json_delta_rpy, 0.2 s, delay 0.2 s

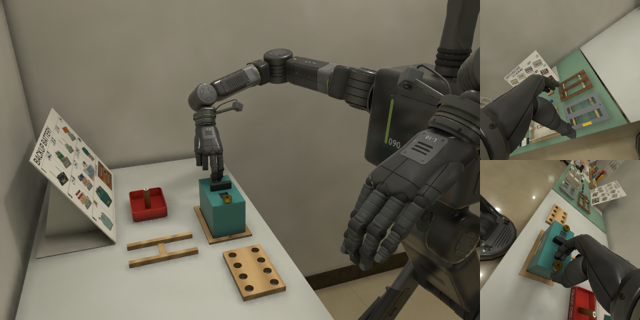R 397 -372 124, 0 0 -100, 22 98 0, 32, tips 15 24 125, 24 70 125, 7 71 125, -10 40 66, -21 39 60. L 417 281 340, 0 0 -100, -100 0 0, 96, tips 15 12 123, 21 -106 124, 4 -106 125, -13 -107 122, -28 -104 102. Base. Camera 751 561 627, -38 -82 -42, -91 42 0

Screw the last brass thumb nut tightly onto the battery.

{"right": {"position": {"x": 0.4, "y": 0.4, "z": -0.3}, "rotation": {"roll": 0.1, "pitch": 0.3, "yaw": 22.0}}, "left": {"position": {"x": 0.3, "y": 0.1, "z": -0.1}}}
